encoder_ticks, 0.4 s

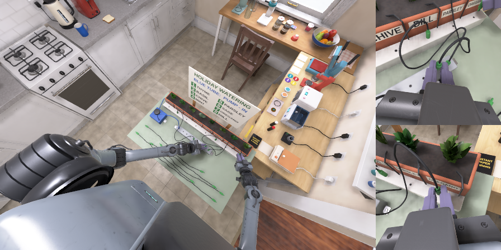R joints -5 17 -11 72 -23 -10 6, 480 -218 978, 66 38 -65, 50 -87 1, 11. L joints -6 17 -43 79 -1 -13 9, 383 20 973, 59 -49 -64, -64 -77 0, 11. Torso joints 786. Base. Camera 202 31 1891, 25 19 -95, 60 -80 0
1992,2247,1922,2864,1782,1932,2115,11,1977,2237,1559,2947,2035,1896,2155,11,786,0,0,2048

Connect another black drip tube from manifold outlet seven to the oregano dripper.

2011,2239,1913,2808,1790,1965,2098,0,1990,2219,1555,2889,2037,1932,2150,0,786,0,0,2048
